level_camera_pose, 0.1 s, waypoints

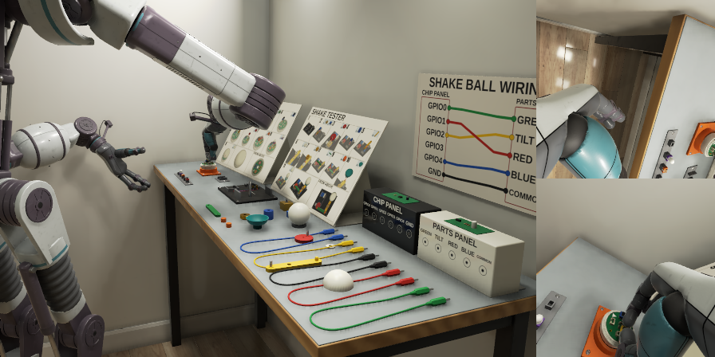R -213 371 1847, -2 100 7, -26 -7 96, 0, tips 24 44 134, 27 68 136, 9 55 79. L -451 392 1791, 94 10 -33, 2 -97 -26, 119, tips 22 14 152, 30 -130 154, 6 -130 154. Base. Camera 424, 0 23 97, 100 0 0
R447593712498600507474493596000t500500500i500500500m500500500 L387598698594510467502403474119t500500500i500500500m500500500 B500500500

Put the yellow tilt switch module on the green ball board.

R447593711497600507475493597000t501504498i501495497m500499500 L387598698594511466501404474119 B499500500
